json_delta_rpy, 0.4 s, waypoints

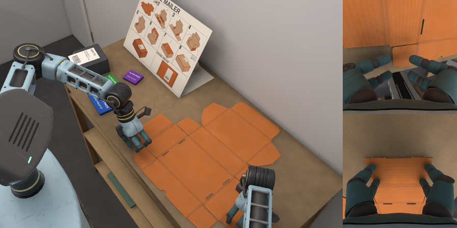R 519 -255 16, 0 1 -100, -100 -6 0, 99, tips 19 -57 131, 19 58 131, -19 53 131, -19 -55 132. L 393 139 28, 2 -37 -93, 5 -93 37, 30, tips 19 23 109, 19 -23 109, -19 -23 109, -19 23 109. Base. Camera 83 -454 1018, 39 50 -77, 79 -61 0

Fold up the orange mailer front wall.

{"right": {"position": {"x": 0.1, "y": -0.5, "z": -13.3}, "rotation": {"roll": -0.5, "pitch": 0.0, "yaw": -0.1}, "grip": 0.90, "thumb": {"thumb_x": 0.0, "thumb_y": -1.7, "thumb_z": -0.3}, "index": {"index_x": 0.0, "index_y": -0.2, "index_z": -0.9}, "middle": {"middle_x": 0.0, "middle_y": 9.8, "middle_z": -1.1}, "ring": {"ring_x": 0.0, "ring_y": -6.4, "ring_z": -1.6}}, "left": {"position": {"x": 1.3, "y": -1.5, "z": -3.9}, "rotation": {"roll": 0.0, "pitch": 0.0, "yaw": 0.6}, "thumb": {"thumb_x": 0.0, "thumb_y": 0.2, "thumb_z": 0.1}, "index": {"index_x": 0.0, "index_y": 0.2, "index_z": -0.2}, "middle": {"middle_x": 0.0, "middle_y": 0.2, "middle_z": -0.2}, "ring": {"ring_x": 0.0, "ring_y": 0.1, "ring_z": -0.3}}}
